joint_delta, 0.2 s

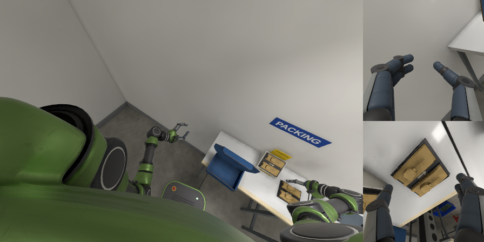R joints 60 32 44 33 -89 79, 382 -657 74, -15 2 -99, -77 -63 10, 126, tips 0 -74 146, 12 73 147, -12 73 147. L joints 17 -14 101 55 -84 -33, 500 139 200, 81 -57 -15, -49 -50 -71, 40, tips 0 29 146, 12 -28 146, -12 -28 146. Torso joints 812. Base. Camera 98 22 964, 50 19 -84, 35 -94 0

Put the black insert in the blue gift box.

R493555409421408288500t500499500i500500500m500501500 L500500500500500500501t500500500i500500500m500500500 B500500500
